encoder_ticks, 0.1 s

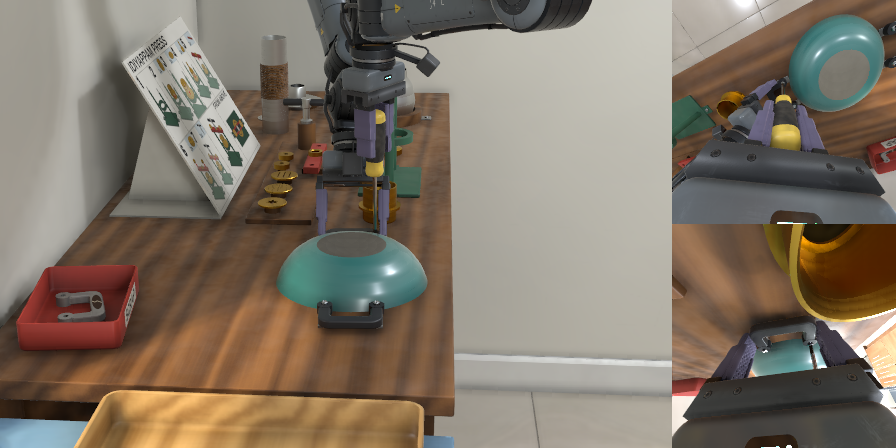R joints -7 34 -86 77 19 -15 17, 72 -102 22, 26 42 -87, -85 52 0, 85. L joints 1 13 -82 97 -27 -84 41, 61 -56 169, -1 0 -100, 93 37 -1, 30. Torso joints 740. Base. Camera 910 1319 643, -46 -81 -35, -87 50 -1
1966,2434,1069,2928,2262,1878,2244,85,2055,2196,1115,3151,1737,1096,2516,30,740,0,0,2048

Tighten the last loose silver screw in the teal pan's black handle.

1967,2438,1069,2933,2256,1878,2247,75,2090,2177,1104,3132,1575,1110,2403,0,739,0,0,2048
